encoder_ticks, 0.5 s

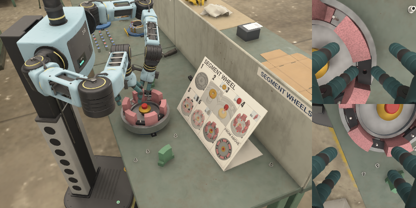R joints 96 34 -99 132 -90 82 -96, 301 -63 204, 0 0 -100, 97 24 0, 69, tips 19 -42 131, 19 43 131, -19 42 131, -19 -43 131. L joints 85 40 -106 116 93 -79 -16, 326 115 114, -27 1 -96, 2 100 1, 63, tips 19 40 131, 19 -40 131, -19 -15 131, -19 18 131. Torso joints 776. Base. Camera 591 -900 919, -16 74 -65, 99 15 -7
3140,2434,920,3555,1020,2984,959,69,19,-42,131,19,43,131,-19,42,131,-19,-43,131,3012,2502,840,3367,3101,1152,1861,63,19,40,131,19,-40,131,-19,-15,131,-19,18,131,776,0,0,2048

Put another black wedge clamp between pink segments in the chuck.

3140,2435,920,3555,1020,2984,959,69,19,-43,131,19,43,131,-19,43,131,-19,-43,131,2994,2488,831,3350,3083,1166,1861,64,19,40,131,19,-40,131,-19,-11,130,-19,13,129,776,0,0,2048
